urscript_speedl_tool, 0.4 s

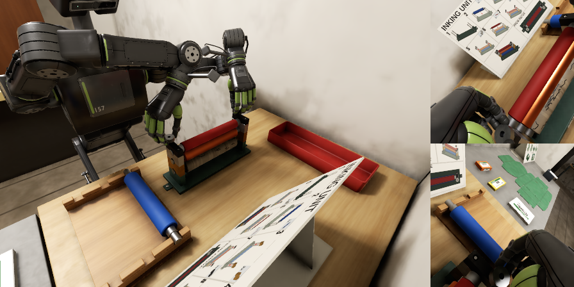R -117 340 481, 0 100 0, -58 0 -82, 22, tips 15 30 123, 21 68 125, 4 66 124, -12 66 122, -27 68 110. L 79 334 660, -1 100 1, -29 -1 96, 20, tips 16 -33 123, 21 -67 125, 4 -70 125, -12 -67 122, -28 -68 109. Base. Camera 1321, 2 60 80, 100 -3 0

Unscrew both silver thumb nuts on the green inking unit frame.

speedl(in_tool([-0.001, 0.000, 0.000, 0.00, 0.00, 0.00]), a=5) # right
rq_move(244) # right
set_thumb([0.015, 0.119, -0.068]) # right
set_index([-0.002, -0.065, -0.028]) # right
set_middle([0.000, -0.025, -0.015]) # right
set_ring([0.000, -0.003, 0.000]) # right
set_little([0.000, -0.005, 0.000]) # right
speedl(in_tool([0.001, 0.000, 0.000, 0.00, 0.00, 0.00]), a=5) # left
rq_move(251) # left
set_thumb([0.007, -0.033, -0.031]) # left
set_index([0.000, 0.030, -0.018]) # left
set_middle([0.001, 0.026, -0.012]) # left
set_ring([0.000, 0.010, 0.000]) # left
set_little([0.000, 0.010, 0.000]) # left
set_base([0.000, 0.000, 0.000])
